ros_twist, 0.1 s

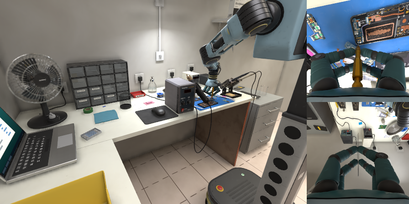R 473 -220 1169, 57 0 -82, 0 100 0, 0, tips 19 -7 130, 19 6 130, -19 9 130, -19 -7 131. L 463 -39 788, 0 0 -100, 18 98 0, 9, tips 19 12 109, 19 -12 109, -19 -7 109, -19 7 109. Base. Camera -331 857 1214, 82 -42 -39, -46 -89 -2

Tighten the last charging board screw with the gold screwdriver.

right_twist: {linear: {x: 0.000, y: 0.000, z: 0.000}, angular: {x: 0.00, y: 0.00, z: 0.00}}
right_gripper: {position: 0.000}
right_thumb: {thumb_x: 0.000, thumb_y: 0.000, thumb_z: 0.000}
right_index: {index_x: 0.000, index_y: 0.000, index_z: 0.000}
right_middle: {middle_x: 0.000, middle_y: 0.000, middle_z: 0.000}
right_ring: {ring_x: 0.000, ring_y: 0.000, ring_z: 0.000}
left_twist: {linear: {x: -0.026, y: -0.036, z: 0.003}, angular: {x: 0.01, y: 0.01, z: -2.07}}
left_gripper: {position: 0.000}
left_thumb: {thumb_x: 0.000, thumb_y: -0.020, thumb_z: -0.016}
left_index: {index_x: 0.000, index_y: 0.034, index_z: -0.022}
left_middle: {middle_x: 0.000, middle_y: 0.034, middle_z: -0.023}
left_ring: {ring_x: 0.000, ring_y: -0.029, ring_z: -0.023}
cmd_vel: {linear: {x: 0.000, y: 0.000}, angular: {z: 0.00}}
